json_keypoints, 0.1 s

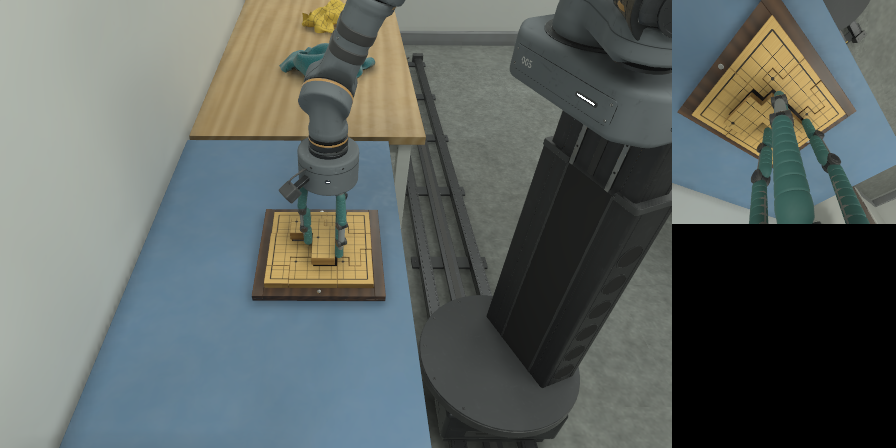R 476 -69 54, 0 0 -100, -93 38 0, 61. Base. Camera 713 562 694, -27 -69 -67, -93 37 1
{"arm": {"points": [476.2, -68.4, 174.4, 513.8, -83.9, 54.4, 438.5, -53.4, 54.4]}, "base": [0.0, 0.0, 0.000]}

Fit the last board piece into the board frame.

{"arm": {"points": [473.5, -68.4, 173.4, 507.5, -82.5, 53.4, 439.5, -54.9, 53.4]}, "base": [-0.1, -0.2, 0.000]}
